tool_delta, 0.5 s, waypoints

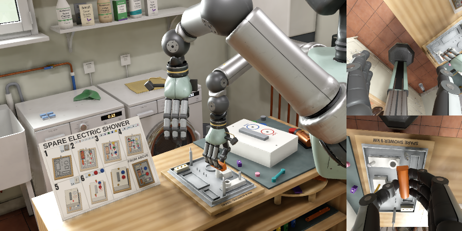R 122 749 1321, -3 100 -3, -77 -4 -64, 14, tips 0 -17 144, 23 15 146, 0 15 146, -23 15 146. L -8 465 1060, 0 100 0, 23 0 97, 126, tips 0 76 145, 23 -74 147, 0 -74 147, -23 -74 147. Base. Camera 903, -2 38 92, 100 6 0

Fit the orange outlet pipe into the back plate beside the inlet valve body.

R498540582499499516486t500520490i500490496m500490496r500490496 L499501500500500500500 B501500500
